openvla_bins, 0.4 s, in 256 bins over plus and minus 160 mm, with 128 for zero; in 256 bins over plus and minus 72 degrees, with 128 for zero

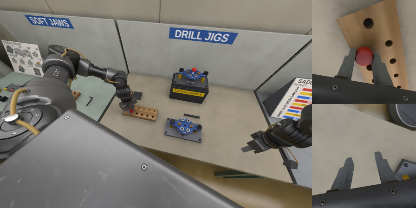R 457 217 514, 1 59 81, -95 26 -19, 40. L -187 50 780, 1 59 81, 71 -57 41, 30. Base. Head 28 54. Camera 714, 0 -59 -81

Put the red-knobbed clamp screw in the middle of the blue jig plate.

128 128 128 128 128 128 93 128 116 112 128 128 128 0 128 128 128 128 128
